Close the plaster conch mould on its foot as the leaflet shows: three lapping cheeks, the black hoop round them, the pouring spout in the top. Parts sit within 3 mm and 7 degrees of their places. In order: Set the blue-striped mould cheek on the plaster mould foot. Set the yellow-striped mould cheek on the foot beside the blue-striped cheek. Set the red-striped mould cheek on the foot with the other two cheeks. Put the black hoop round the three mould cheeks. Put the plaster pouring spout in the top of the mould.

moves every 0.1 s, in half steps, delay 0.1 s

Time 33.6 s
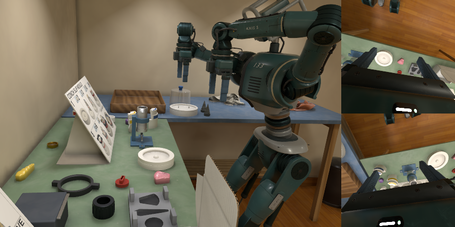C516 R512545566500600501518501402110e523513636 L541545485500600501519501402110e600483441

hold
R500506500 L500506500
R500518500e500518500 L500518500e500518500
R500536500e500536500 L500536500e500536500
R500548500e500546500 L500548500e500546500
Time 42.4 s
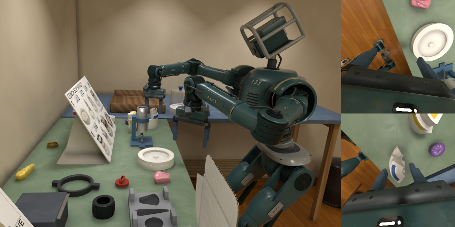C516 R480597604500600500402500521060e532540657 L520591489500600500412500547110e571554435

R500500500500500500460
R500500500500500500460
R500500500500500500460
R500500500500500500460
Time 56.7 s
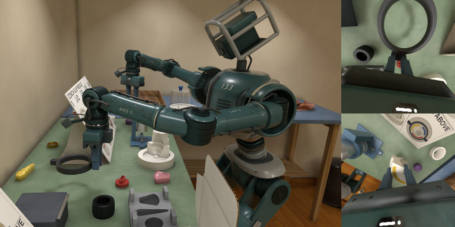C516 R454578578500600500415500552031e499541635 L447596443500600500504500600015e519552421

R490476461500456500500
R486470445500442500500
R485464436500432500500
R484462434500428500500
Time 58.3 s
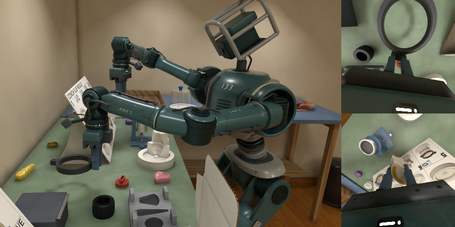C516 R449564528500600500483500401030e473525597 L447596443500600500504500600015e519552421

R524522438500426500500e484510453
R528528440500426500500e485512455
R532532441500426500500e486514453
R534536442499426502500e487516456
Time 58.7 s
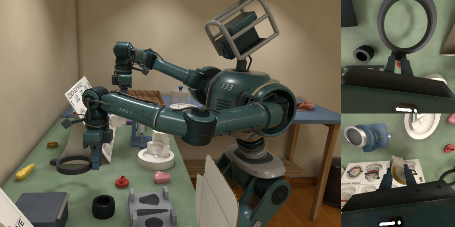C516 R454569515500600500537500407030e470526587 L447596443500600500504500600015e519552421

R536538442499426502500e488518452
R537538445500428500500e490518453
R538534455500434500500e493518464
R536530467498444499500e495516471
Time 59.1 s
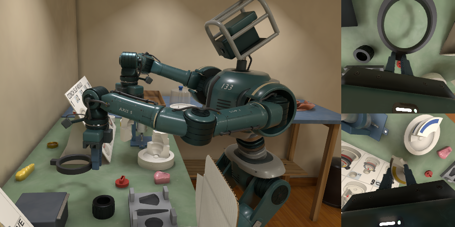C516 R462577503500600501580501440030e467530577 L447596443500600500504500600015e519552421

R544532481498466499500
R550534489500488500500
R546530496
R535520501500500500500
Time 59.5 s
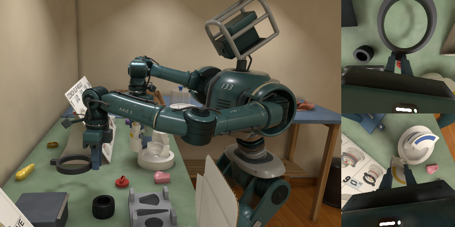C516 R471584498500600500593500464030e466533572 L447596443500600500504500600015e519552421

R520510502
hold
hold
hold
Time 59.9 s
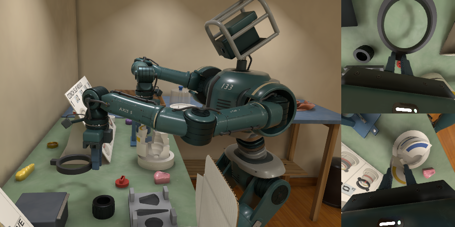C516 R476587498500600500593500464031e466534572 L447596443500600500504500600015e519552421

R512502502
R522508503
R527510500
R525510500
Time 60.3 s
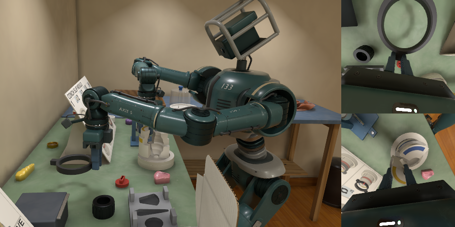C516 R479588498500600500593500464030e466534572 L447596443500600500504500600015e519552421

R518514502498502499500
R510516501
R502518501
R498520499
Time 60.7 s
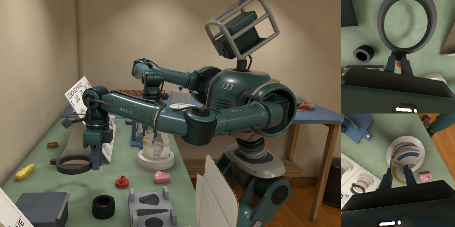C516 R482591498500600499593500463030e466536572 L447596443500600500504500600015e519552421

hold
R500506500500500500500
hold
hold
R500506500500500500514
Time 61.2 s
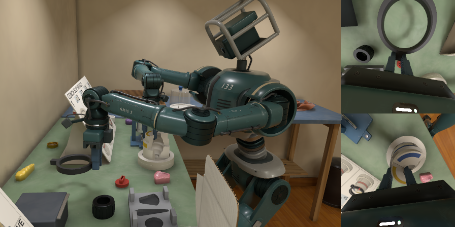C516 R482592498500600500593500463030e466537571 L447596443500600500504500600015e519552421

R500506500500500500511
hold
hold
R500494500
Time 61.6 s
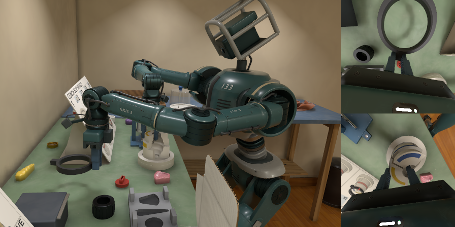C516 R482593498500600500593500463041e466537571 L447596443500600500504500600015e519552421

R500476500
R497454503
R498438508
R492436518500510500519e508466521
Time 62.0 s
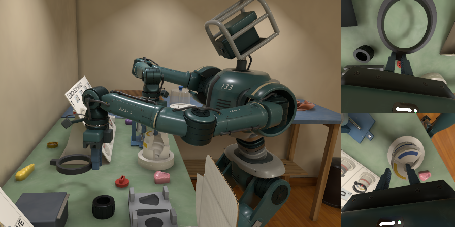C516 R482586499500600500593500463041e466535571 L447596443500600500504500600015e519552421

R486448531497528501500e509468537
R476458549497546501500e511476558
R467462569497562501500e515482576
R461462582497570503500e521484591
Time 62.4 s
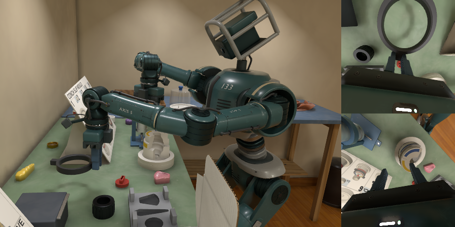C516 R478576507499600499581500441060e468528579 L447596443500600500504500600015e519552421

R460462586495572503500
R461462586495572503500
R460462584496572501500
R460462584496572501500
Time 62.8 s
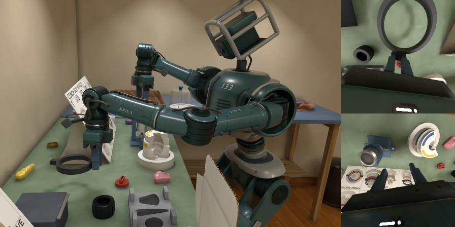C516 R470567525495600496540498408060e473526599 L447596443500600500504500600015e519552421

R458464583494572500500
R458466583494572500500e539504567
R456468583492572499500e540504559
R453470581492572499500
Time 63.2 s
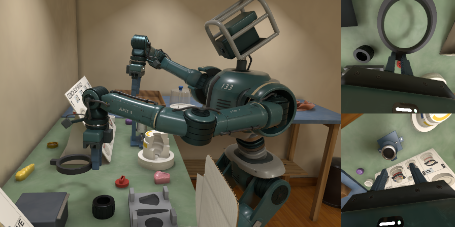C516 R461560543493600494487493401060e481527614 L447596443500600500504500600015e519552421

R447474578492572499500
R444478576492572499500
R442482574490572499500
R439486573490572499500
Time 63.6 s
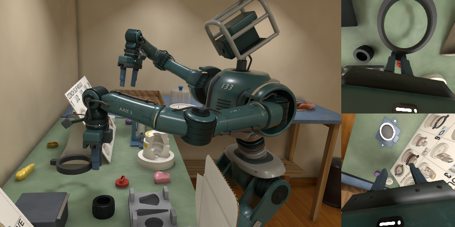C516 R450554560490599492438487422060e488530623 L447596443500600500504500600015e519552421

R433490569490570497500
R430494566489570496500
R428498565488572498500e506500506
R425502564486570498500e502496501
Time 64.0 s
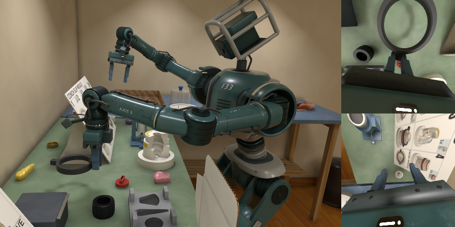C516 R436553574487599490407484466060e490532627 L447596443500600500504500600015e519552421

R420504560486570498500
R418508558487570496500
R418508558487570496500
R418508559485570495500
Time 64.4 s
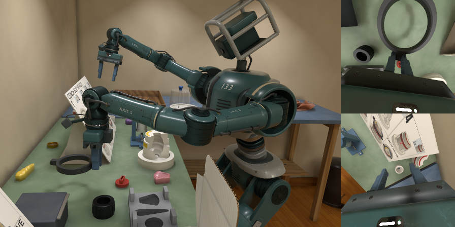C516 R419554588484598487403487519060e489532625 L447596443500600500504500600015e519552421

R418508558485570495500
R422512552485568495500
R429520542485564495500
R440530531489552496500
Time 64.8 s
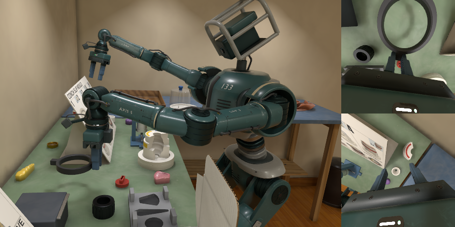C516 R403556600481597485424496565060e483530618 L447596443500600500504500600015e519552421

R452540518492532498500
R460558506496514499500
R466582493
R471596486501500503500
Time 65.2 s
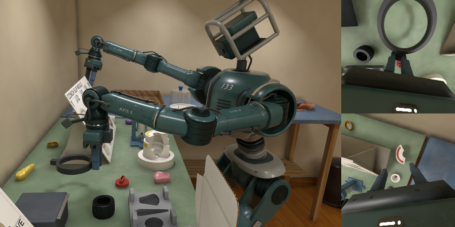C516 R392569604480597484440501580060e476534608 L447596442500600500504500600015e519552421

R476596484
R483580486
R489556490500500500500
R493530496
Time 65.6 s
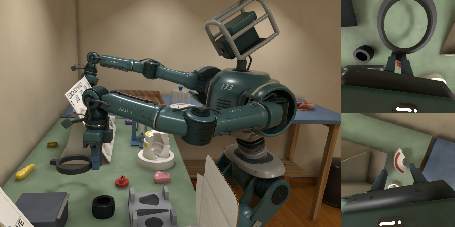C516 R389585601480597484440500580060e475540608 L447596443500600500504500600015e519552421

R497512497
hold
hold
hold
hold
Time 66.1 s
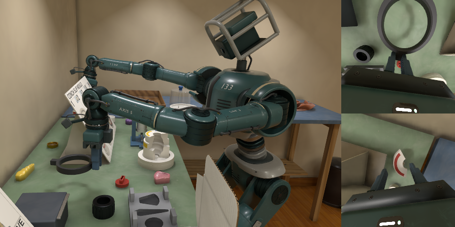C516 R388587601480597485440500580060e474542608 L447596443500600500504500600015e519552421

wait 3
R497512503500502500500
R495524503500504500500
R494532500
R492534498
R492532498
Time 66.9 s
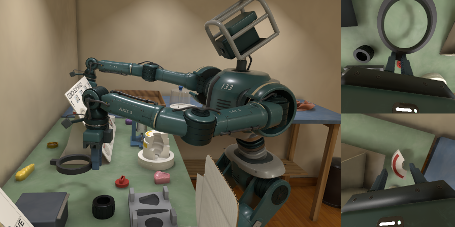C516 R387591601479597485441500581060e473544607 L447596443500600500504500600015e519552421

R495524496
R499514497
hold
hold
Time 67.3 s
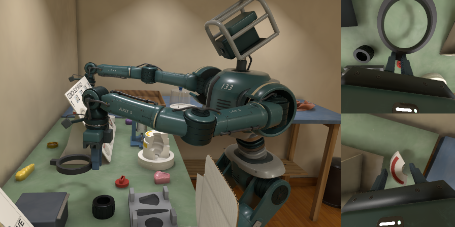C516 R386597600479597485441500581060e473546605 L447596443500600500504500600015e519552421

R500500500499502502460
R500500500499502502460
R499500502500500500460
R500498500501500498460
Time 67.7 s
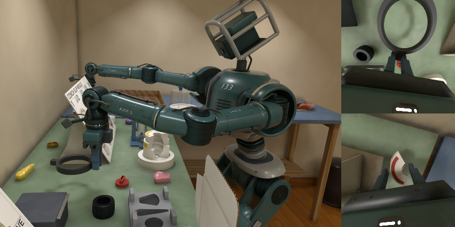C516 R386597600478596485442500581051e473546607 L447596443500600500504500600015e519552421

R501500498500500500460
R500500500500500500467
hold
hold
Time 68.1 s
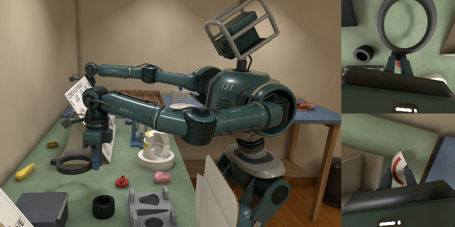C516 R386597600479597485442500581031e473546606 L447596443500600500504500600015e519552421

R500498500
R503482503
R508458507
R515432511
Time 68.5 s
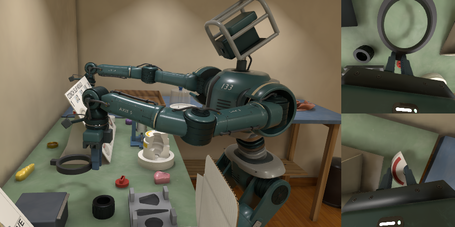C516 R386596601479597485442500581031e473545606 L447596443500600500504500600015e519552421

R519418512
R515428511
R510450508
R505474504
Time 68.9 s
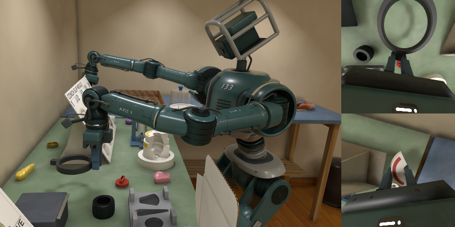C516 R390581603479597485442500581031e475539609 L447596443500600500504500600015e519552421

hold
R502498501
hold
hold
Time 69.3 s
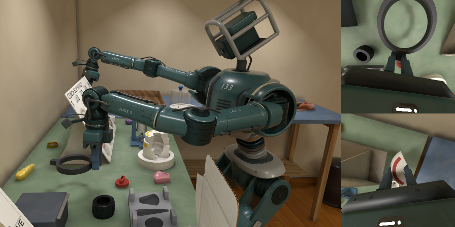C516 R390578603479597485442500581031e476538609 L447596443500600500504500600015e519552421

R505482504
R511462510500498500500e509476505
R521434519
R530412524500498500500
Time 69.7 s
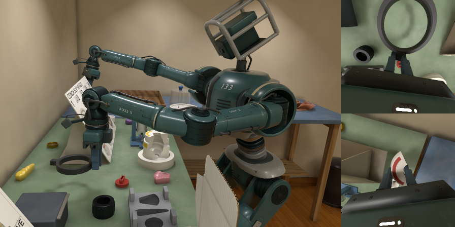C516 R391574604479597485442500581031e476536610 L447596443500600500504500600015e519552421

R539400521
R549400512500498500500
R559404498500496500500
R569412482
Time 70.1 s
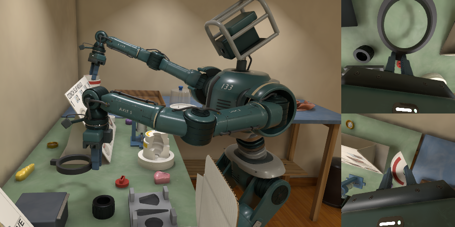C516 R399555609479597485441500581031e481528614 L447596443500600500504500600015e519552421

R577430462500498500500
R583448445500498500500
R585466431500496500500
R582480422
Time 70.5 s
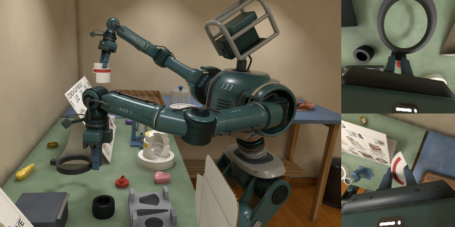C516 R415540601479596484439500579031e489526623 L447596443500600500504500600015e519552421

R580492417
R580498417501498498500
R578500414e510498508
R577502411499498497500e506492502
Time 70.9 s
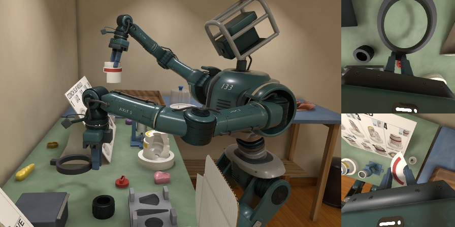C516 R432537584479596484438499578031e493528627 L447596443500600500504500600015e519552421

R576506409499498497500e499490496
R573508410e493488489
R572512408500496500500e488484484
R571514405e485478476
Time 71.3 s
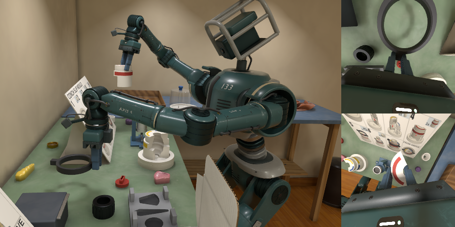C516 R447538566480597484437500578031e493526627 L447596443500600500504500600015e519552421

R569518405e483474469
R567520404499498497500e479470462
R565522403e476468452
R561526402498498499500e474466445
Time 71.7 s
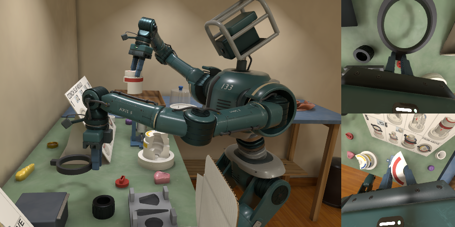C516 R462541546480597484436499577031e490521621 L447596443500600500504500600015e519552421

R559530401498496499500e472466436
R559532401e473464428
R557532401e474464418
R557532403501498498500e477466410
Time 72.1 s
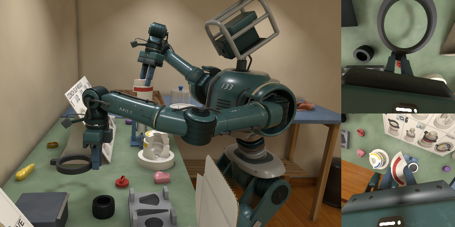C516 R474547526480596483434499576031e484513607 L447596443500600500504500600015e519552421

R557532403e481470403
R557532401498498499500e487472399
R557532401498498499500e492476394
R556536407499498497500e497482394
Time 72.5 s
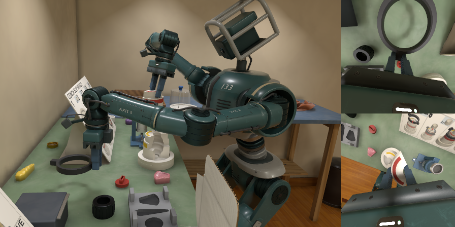C516 R486554505480597483434499575031e480506587 L447596443500600500504500600015e519552421

R547546419499498497500e499494405
R536558434498498499500
R524568457
R514574477
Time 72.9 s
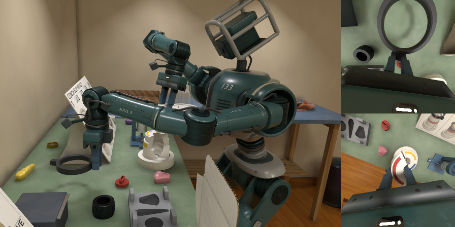C516 R496566487480597483433499574031e479505565 L447596442500600500504500600015e519552421

R505578491
R501576498
R500560500
R500542500
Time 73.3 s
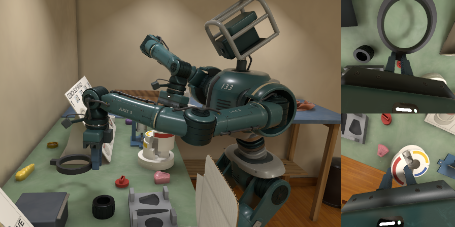C516 R497580485481597483432500574031e477509561 L447596443500600500504500600015e519552421

R500522500
hold
hold
hold
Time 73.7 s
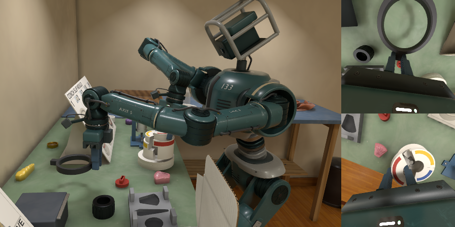C516 R497586485481597482432500574031e476512559 L447596443500600500504500600015e519552421

R493502508
R486506517
R481508519501500498500
R482508517
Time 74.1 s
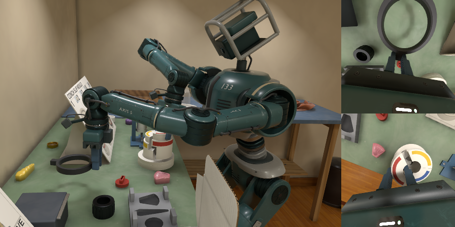C516 R495587488481597482432500574031e475513561 L447596443500600500504500600015e519552421

R488512511502500501500
R496516505
R499516502
R500516500e499500496
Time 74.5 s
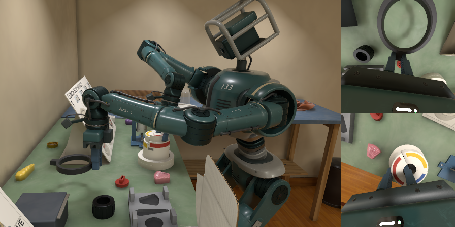C516 R493590489481597483432499574031e474514564 L447596442500600500504500600015e519552421

hold
hold
hold
R500500500500500500515
R500500500500500500511
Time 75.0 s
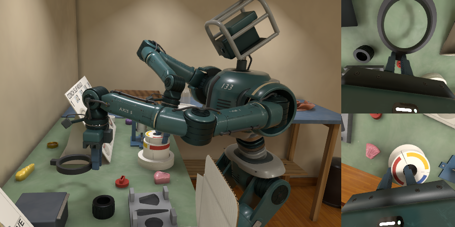C516 R493592489481597483432499574031e474514563 L447596443500600500504500600015e519552421

hold
hold
R502490501 L504496506
R502474501 L516488516500498500500
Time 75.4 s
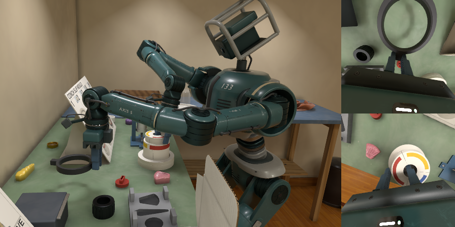C516 R493592489481597483432499574042e474514563 L447596443500600500504500600015e519552421

R501450504500500500540 L534476532500496500500
R500432513 L551464550500496500500
R500428534 L564456563502494501500e516486476
R498440565 L570454569502494501500
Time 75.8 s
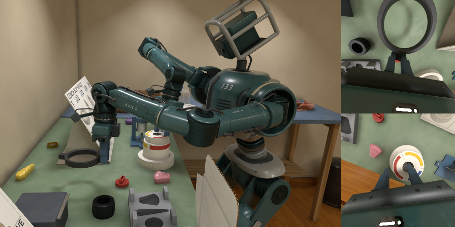C516 R493582491481597483432499574051e475511567 L453592449499600499502501600015e521551417

R494454589 L573456572501492498500
R488464601e517502617 L575460575501492498500e509458492
R482470606e524512621 L576464575501492498500e511440493
R479476603e527526618 L580470577503492499500e506452500
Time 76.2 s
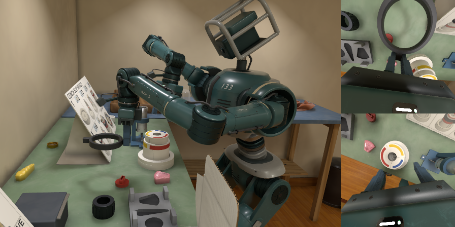C516 R492571507481597483432500574082e478509587 L468583464499600499497501600015e524546414

R473482596499516496500e531534607 L580476578503494499500e499472510
R469486589497542489500 L580482578501494498500e491480514
R468490586497562484500 L580486578501494498500
R460492590497572482500 L582492579501494498500
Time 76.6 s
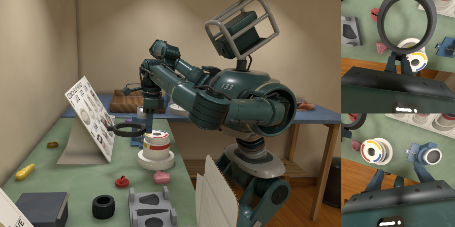C516 R487567528483597484443504582082e484515611 L485577479499600499492500600015e524538415

R453494594497574482500 L576502577503494499500
R448496595497576484500 L568514568503494499500
R446498594499576485500 L551526550501494498500
R444500595501576485500 L529532528
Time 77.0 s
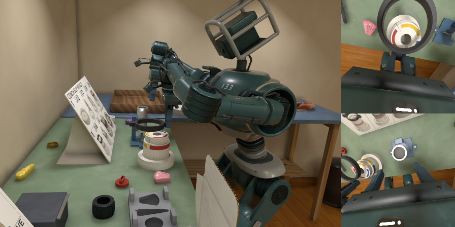C516 R478565547488599488492511599082e493526626 L501578495499600500487500599015e519536422

R440502594502576486500 L511526512
R440504594502576488500 L503512503
R441506592504576489500
R440512588504576489500e520518517
